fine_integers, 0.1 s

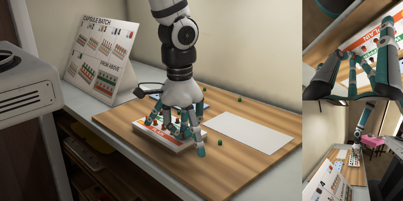R 442 -97 56, 0 0 -100, 100 0 0, 7, tips 0 -11 147, 100 -32 140, 8 10 147, -6 9 147, -94 -30 144. Base. Camera 2 -589 451, 53 74 -41, 79 -61 -8
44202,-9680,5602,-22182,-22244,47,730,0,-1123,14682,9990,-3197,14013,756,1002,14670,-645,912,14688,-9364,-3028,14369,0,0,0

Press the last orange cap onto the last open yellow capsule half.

44157,-9691,5332,-22182,-22245,47,0,100,-23,14082,10045,-3264,13937,56,2,13970,-45,112,14188,-9464,-3128,14269,13,-11,-6
